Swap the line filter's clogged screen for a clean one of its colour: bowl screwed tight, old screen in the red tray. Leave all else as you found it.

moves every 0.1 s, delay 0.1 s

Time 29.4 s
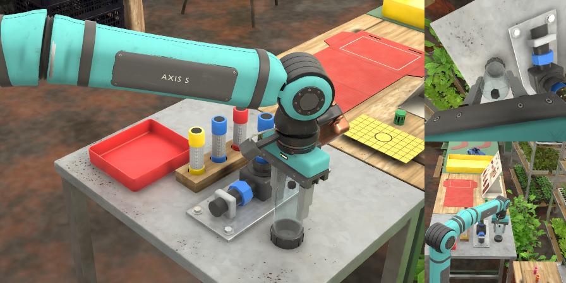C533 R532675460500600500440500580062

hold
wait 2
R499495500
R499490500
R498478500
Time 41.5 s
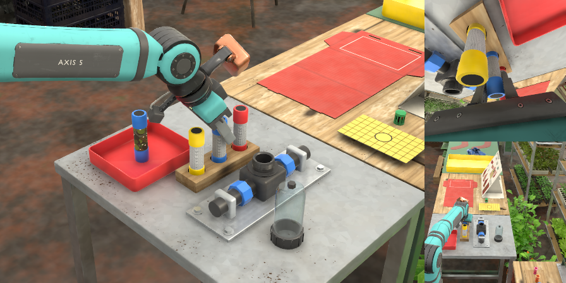C533 R507673515543587526448500586029

R499474499
R500462499
R503450496500502500500
R508444492500503500500
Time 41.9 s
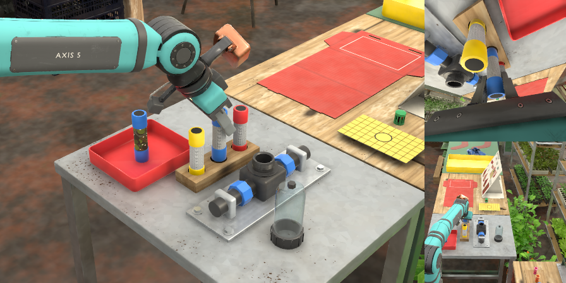C533 R507667515543587526448500586029

R516447483500504500500
R525455475500505500500
R533471467500507500500
R538487462500509499500
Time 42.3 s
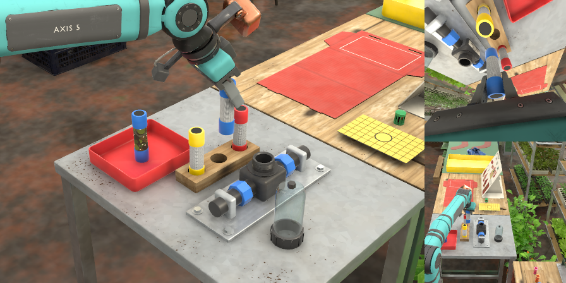C533 R512649510543587524452500588029

R538503462499509499500
R532512467499509499500
R521516478499507499500
R511515488500505499500
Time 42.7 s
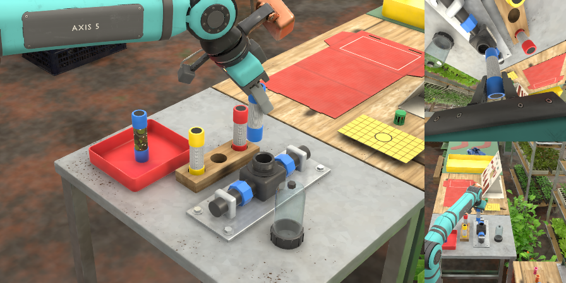C533 R524647498546587520461500592029

R503510495
R500504498500501500500
hold
hold
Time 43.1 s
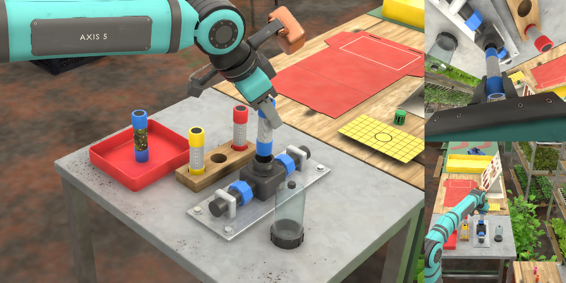C533 R527652494547587517465500594029

hold
hold
R499503500
R499508500
R499514500
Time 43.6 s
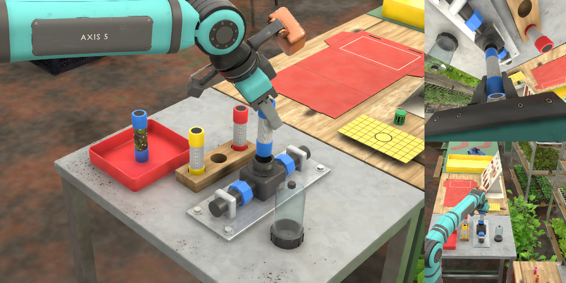C533 R527653494547587517465500594029

R499517500
R499517500
R500514500
R500508500
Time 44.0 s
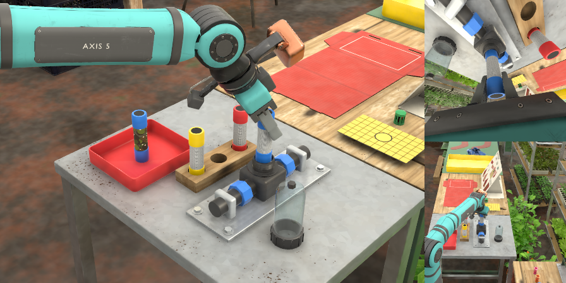C533 R527658495547587517465500594029

R499504500
hold
hold
R499500500500500500521
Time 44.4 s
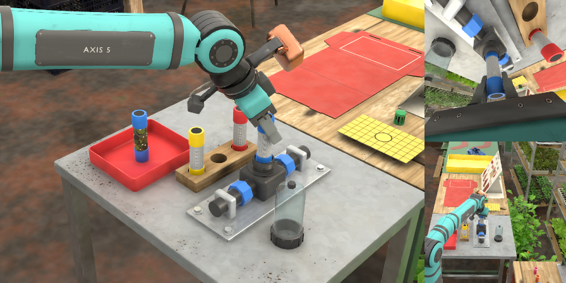C533 R527660495547587517465500594029

hold
hold
hold
R499495499
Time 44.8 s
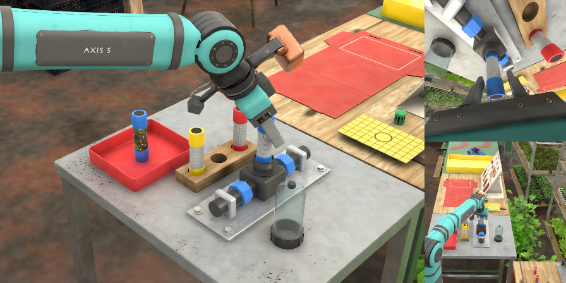C533 R528660495547587517465500594050

R498490499
R497479499
R495467498
R495459495500499500500
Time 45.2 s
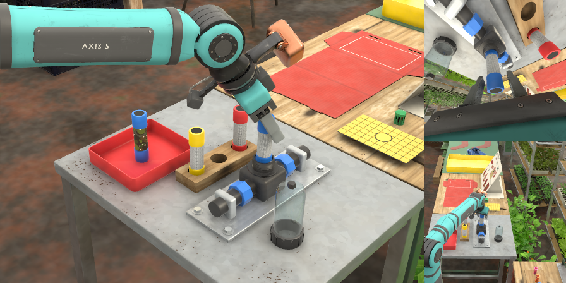C533 R527655494547587517465500594050

R496457489498497500500
R501464478493489501504
R507475463486477502500
R511486454480464503507
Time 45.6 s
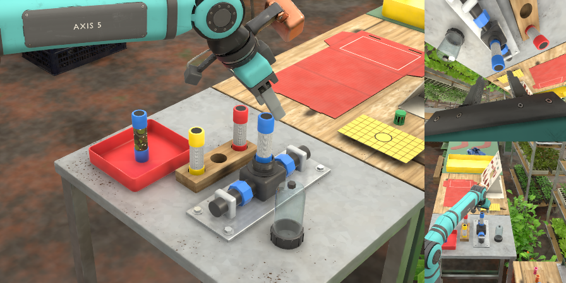C533 R526643490545588517458504591054

R512494452476455503500
R510499456476450504504
R508504461476447505500
R506508466477445506503
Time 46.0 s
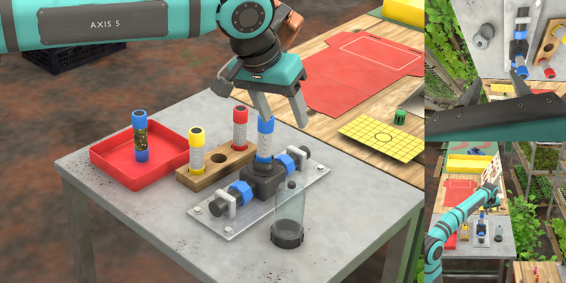C533 R530641474534593513418522554061

R505512470479443507500
R503516475481442508504
R502520480484442509500
R500522485486442509503
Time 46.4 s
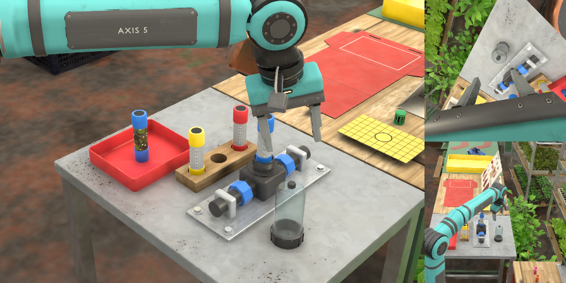C533 R532645464519598507403520485068

R499522490488443510500
R498521494491449510500
R497516497494460508500
R497510498497473506500
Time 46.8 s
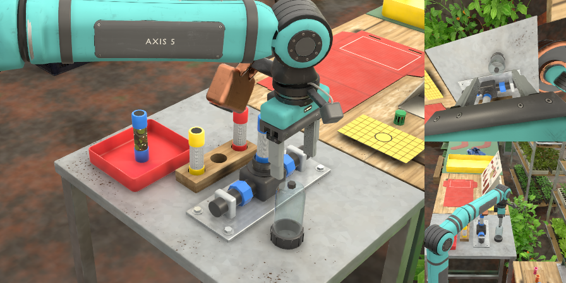C533 R533654460503600502436503423071

R497504499498486503500
hold
hold
hold
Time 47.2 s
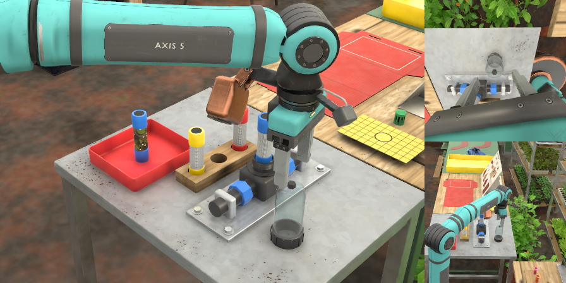C533 R532655460500600500446500416071

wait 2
R499503501
R500510501
R500522501
R500531500
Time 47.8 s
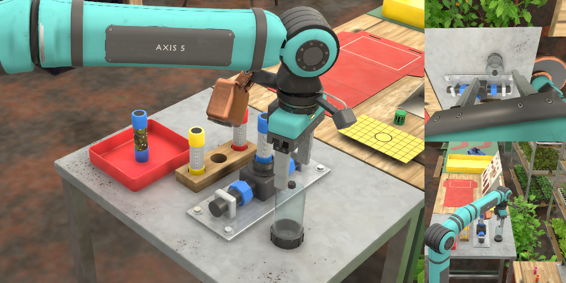C533 R532659460500600500446500416071

R499538500
R499538500
R499531500
R499521500
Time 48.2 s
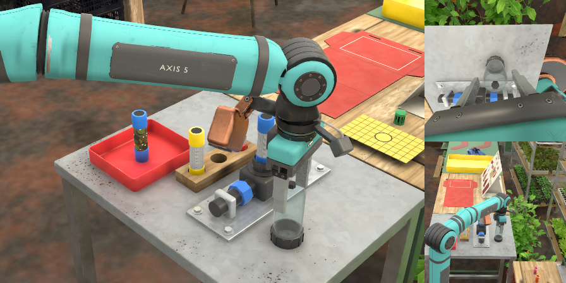C533 R533672460500600500446500416071

R499510500
R498504500
hold
hold
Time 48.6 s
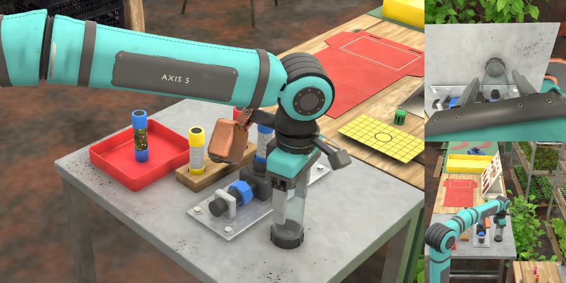C533 R533675460500600500446500416071

R499498500500500500469
hold
hold
hold
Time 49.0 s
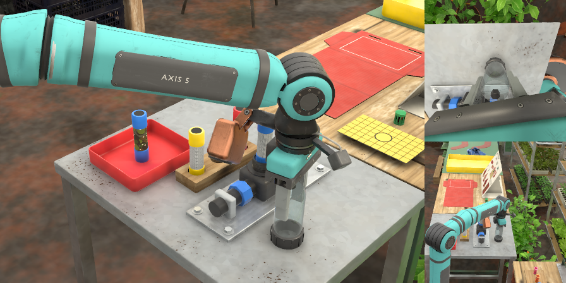C533 R533675460500600500446500416049

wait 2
R499492500
R499484500
R499468500
R498454501500499500500
R498440501500497500500
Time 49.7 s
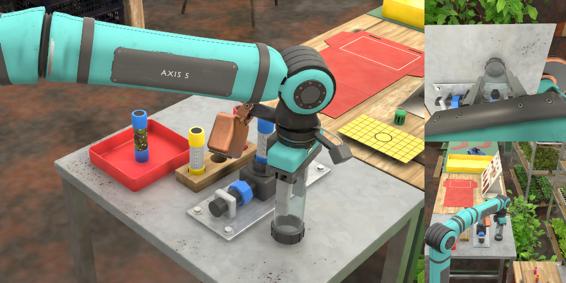C533 R533670460500600500446500416049

R498433501500494500500
R498430504500490500500
R497430510500486500500
R493435522500482500500
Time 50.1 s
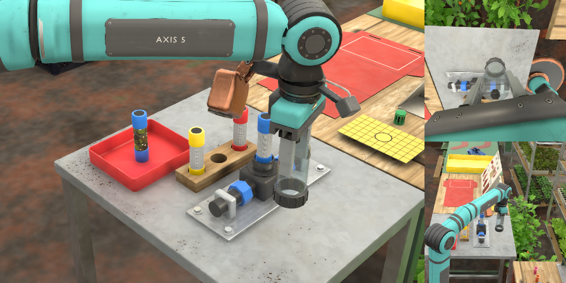C533 R532646461500600500453500412049

R490443534500479499500
R486458548500475499500
R483474558500472500500
R482489561500470500500
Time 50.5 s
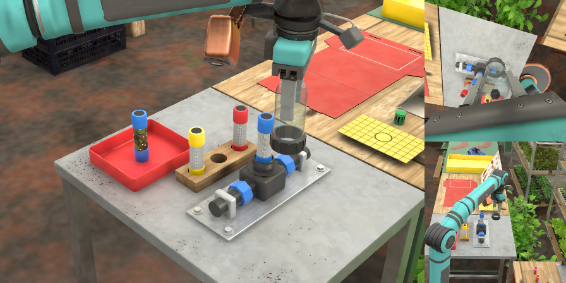C533 R529628473500600500477500403049

R484498557500471500500
R487504543501476500500
R491506528501483500500
R495505513501491500500
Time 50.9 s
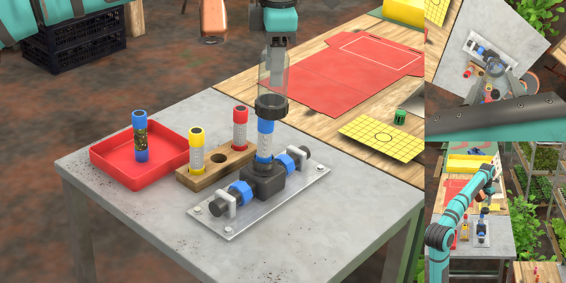C533 R525627490500600499507499400049

R497502505
R499500501500499500500
hold
hold
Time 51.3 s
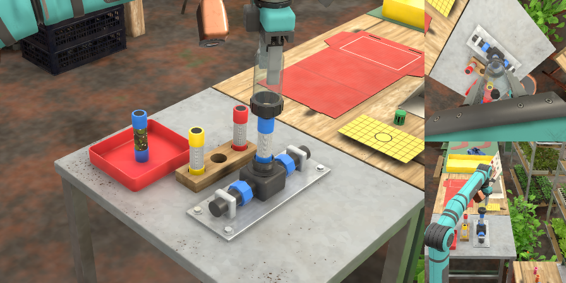C533 R524629493500600500515500401049

hold
R498504499
R498510499
R498522499
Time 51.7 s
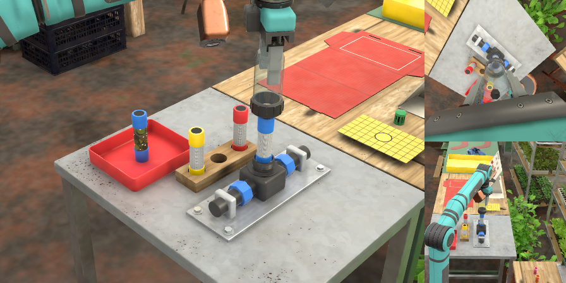C533 R524629493500600500515500401049

R499532500
R499541500
R499544500
R499541500
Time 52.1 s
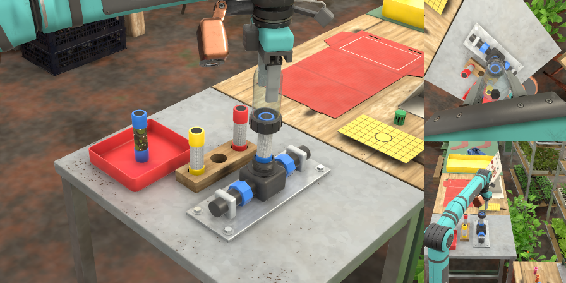C533 R524639493500600500515500401049

R499536499
R499528500
R498521499
R498514500
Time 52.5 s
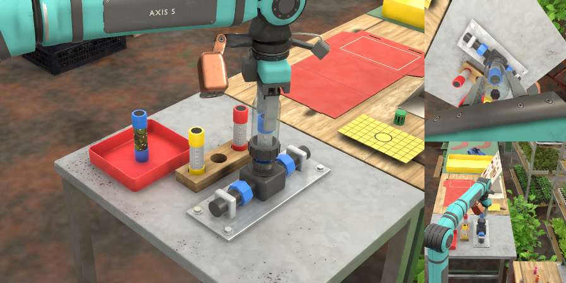C533 R524653493500600500515500401049

R499511500
R499506500
hold
hold
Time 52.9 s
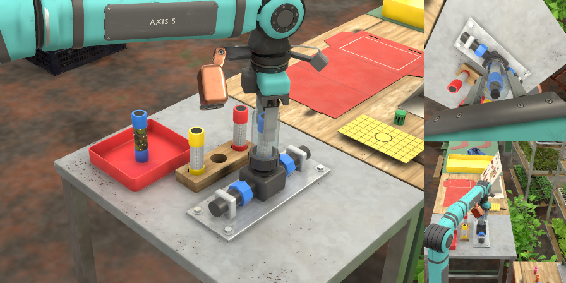C533 R524657493500600500515500401049

R498501500500514500500
R498501500500529500500
R498501500500548500500
R498502500500559500500
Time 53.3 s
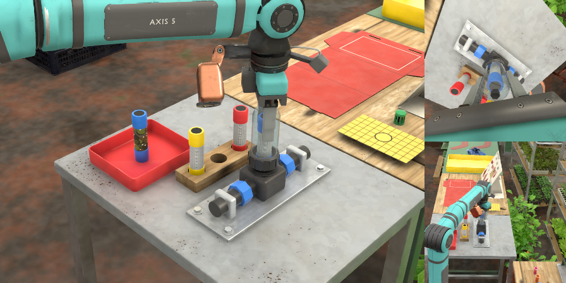C533 R524657493500600500501500400049

R498502500500566500500
R498502500500568500500
R498502500501568500500
R498502500501568500500
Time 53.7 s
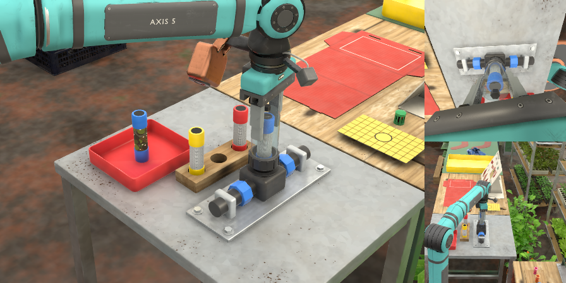C533 R524657493500600500434500425049

R498502500501568500500
R498502500501568500500
R498502500501568500500
R498502500501568500500
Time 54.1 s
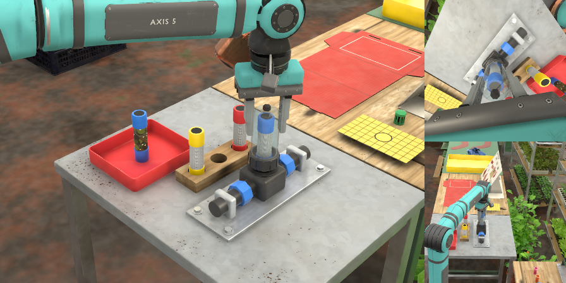C533 R524657493500600500400500495049

R498502500501569500500
R498502500501569500500
R498502500500569500500
R498502500500568500500
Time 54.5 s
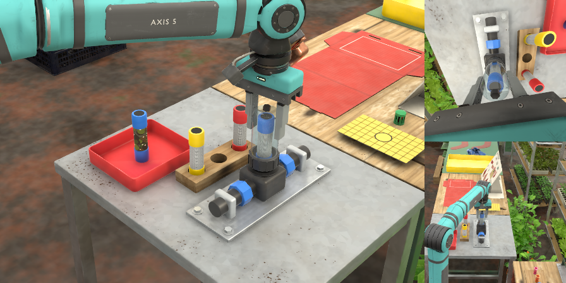C533 R524657493500600500428500569049

R498501500500568500500
R498501500500568500500
R498501500500568500500
R498501500500568500500
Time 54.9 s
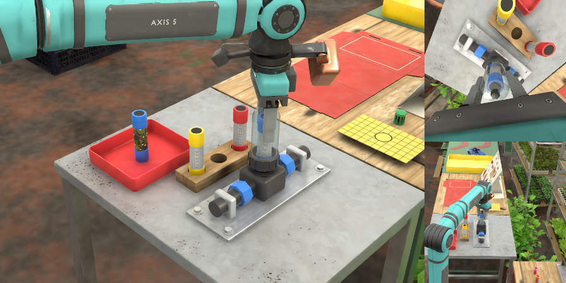C533 R524657493500600500501500600049

R498501500500568500500
R498501500500569500500
R498501500500569500500
R498501500500569500500
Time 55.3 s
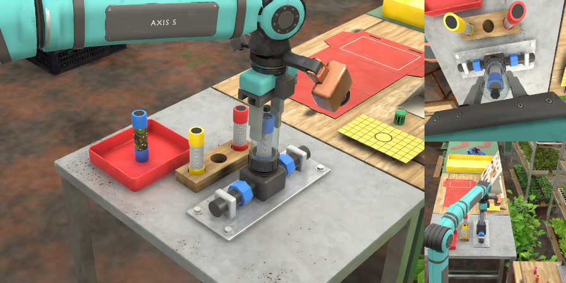C533 R524657493500600500580500561049

R498501500500568500500
R498501500500568500500
R498501500500568500500
R498501500500568500500
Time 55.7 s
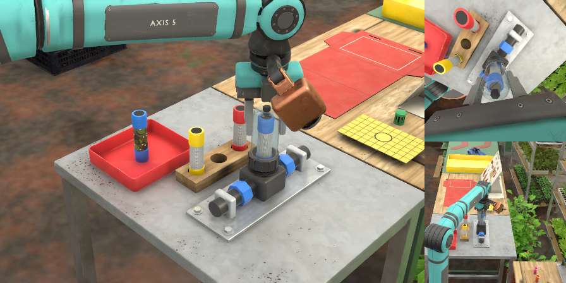C533 R524657493500600500599500484049

R498501500500563500500
R498501500500555500500
R498501500500539500500
R498501500500522500500
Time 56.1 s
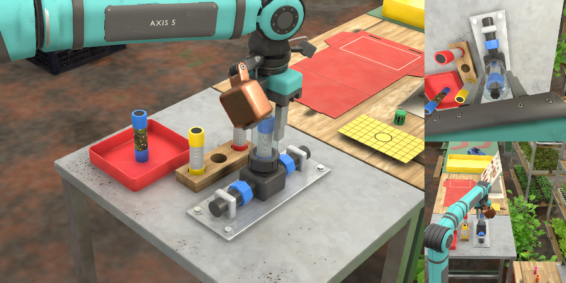C533 R524658493500600500569500427049

hold
hold
hold
R498501500500491500513
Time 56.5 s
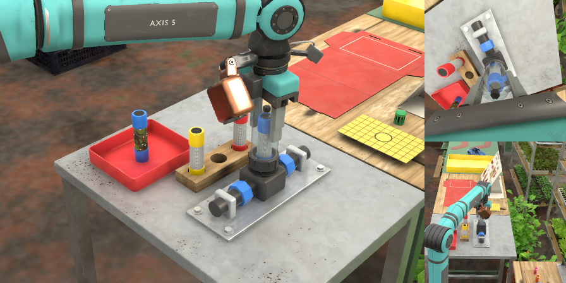C533 R524658493500600500554500416049

R499500500500480500500
R499498500500462500500
R499497500500447500500
R499498500500437500500
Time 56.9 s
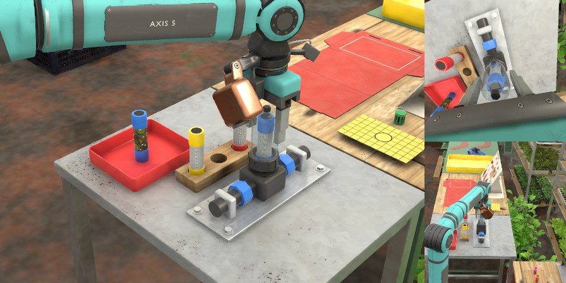C533 R524658493500600500569500428062

R499498500500433500500
R499498499500432500500
R499498499500432499500
R499499499500432499500
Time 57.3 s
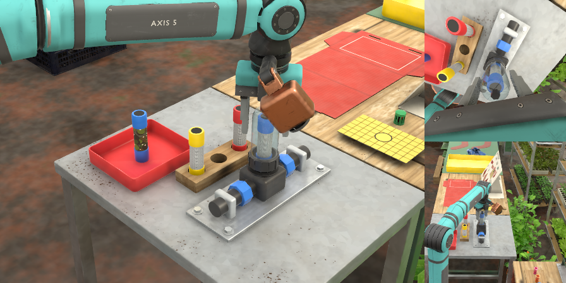C533 R524658493499600500600501497062

R499499500500432499500
R499499500500432500500
R499499500500432500500
R499499500500433500500
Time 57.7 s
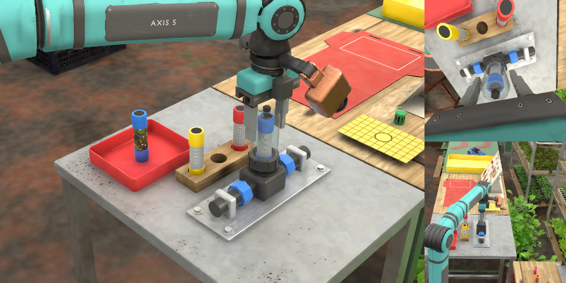C533 R524658493500600500571500571062

R499499500501433499500
R499498500501433500500
R499498499501432500500
R499499500500432500500
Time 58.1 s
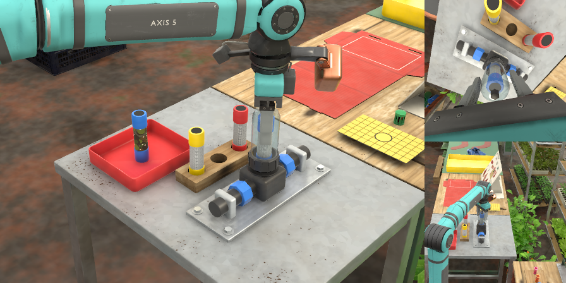C533 R524658493500600500498500600062

R499499500500432500500
R499499500500432500500
R499499499500432500500
R499499499501432500500
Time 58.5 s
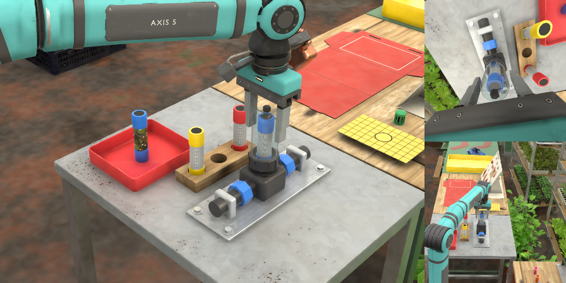C533 R524658493500600500426500567062

R499499500501433500500
R499499500500433500500
R499499500500436500500
R499499500500451500500
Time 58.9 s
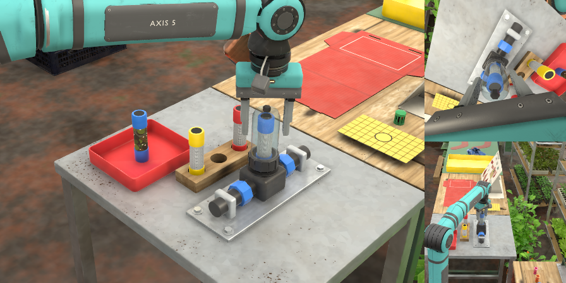C533 R524658493500600500402500482062

R499498500500470500478
R499499500500490500500
R499499500500506500500
R499499500500528500500
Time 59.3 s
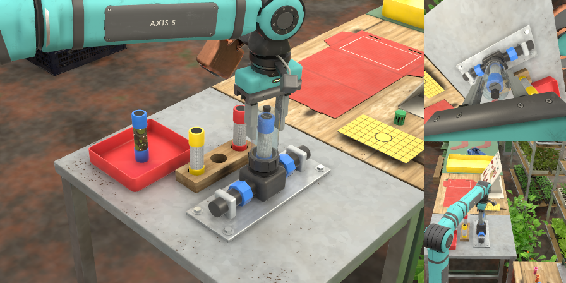C533 R524658493500600500414500449049

R499499500500549500500
R499499500500562500500
R499499500500567500500
R499499500500567500500
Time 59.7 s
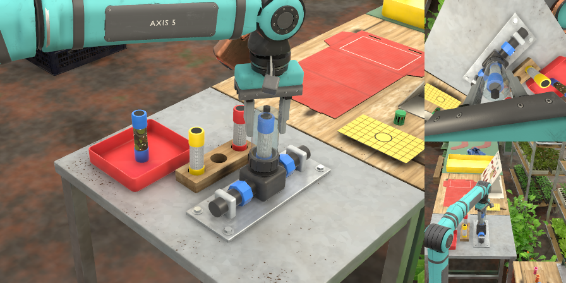C533 R524658493500600500400500503049

R499499500500568500500
R498499500500568500500
R498499500500568500500
R498499500500568500500
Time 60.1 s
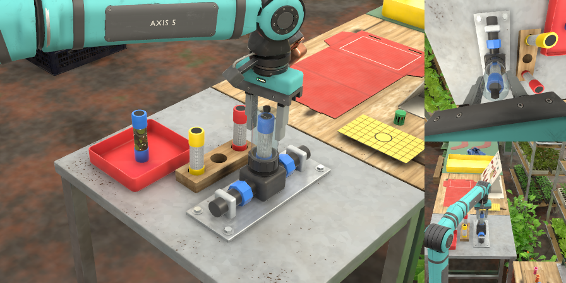C533 R524658493500600500434500575049

R498499500501568500500
R498499500501568500500
R498499500501568500500
R498499500501568500500
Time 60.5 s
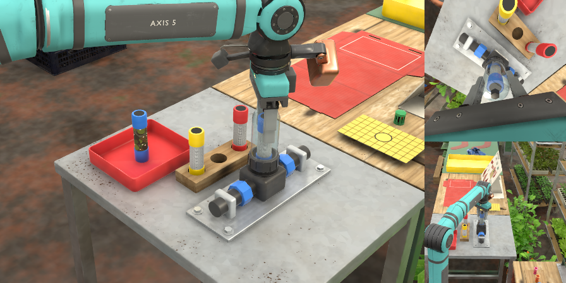C533 R524658493500600500509500600049

R499499500501567500500
R499499500501567500500
R499499500501567500500
R499499500501568500500
